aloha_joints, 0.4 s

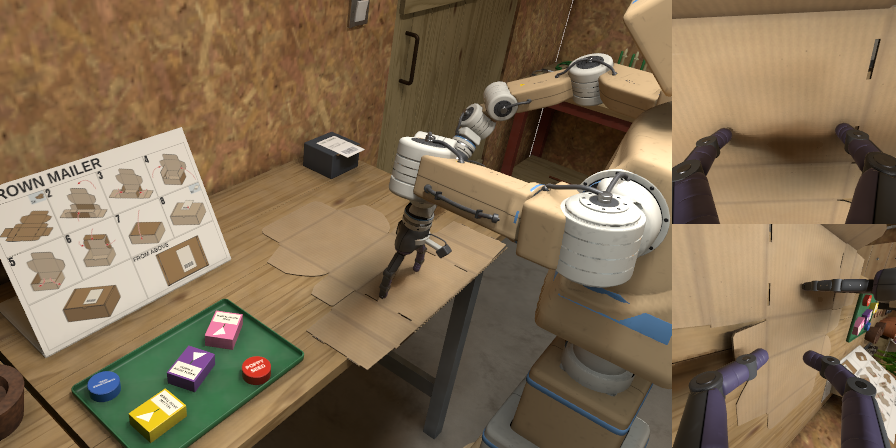R joints 88 34 -113 71 -31 36 50, 486 -152 889, 3 70 -71, -4 71 70, 36, tips 0 -25 146, 0 28 147. L joints 84 -7 -106 65 -72 -5 74, 411 40 817, 9 0 -100, -1 100 0, 109, tips 0 62 146, 0 -63 146. Torso joints 509. Base. Camera -100 960 1603, 51 -67 -54, -76 -64 8
[1.473, -0.129, -1.858, 1.141, -1.254, -0.080, 1.300, 0.87, 0.000, 0.062, 0.146, 0.000, -0.063, 0.146, 1.527, 0.597, -1.969, 1.239, -0.533, 0.633, 0.867, 0.28, 0.000, -0.025, 0.146, 0.000, 0.028, 0.147, 0.509, 0.000, 0.000, 0.000]

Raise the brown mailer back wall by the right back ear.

[1.456, -0.136, -1.875, 1.123, -1.241, -0.087, 1.289, 0.85, 0.000, 0.062, 0.146, 0.000, -0.061, 0.147, 1.425, 0.593, -2.026, 1.083, -0.458, 0.727, 0.770, 0.19, 0.000, -0.020, 0.146, 0.000, 0.020, 0.147, 0.509, 0.000, 0.000, 0.000]
